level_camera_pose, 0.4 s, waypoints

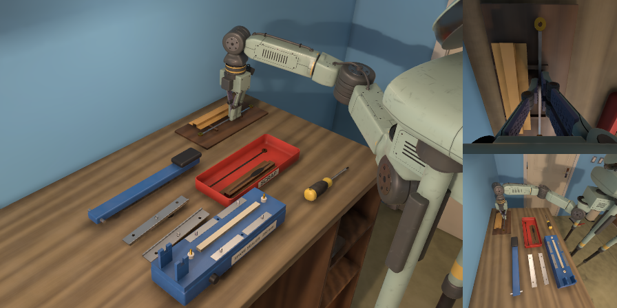R 37 761 1320, 0 100 0, 76 0 -65, 4. Base. Camera 793, 2 57 82, 100 -4 0
R509690580500600500576500435004 B500500500

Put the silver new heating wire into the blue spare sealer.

R509672578500600500576500435000
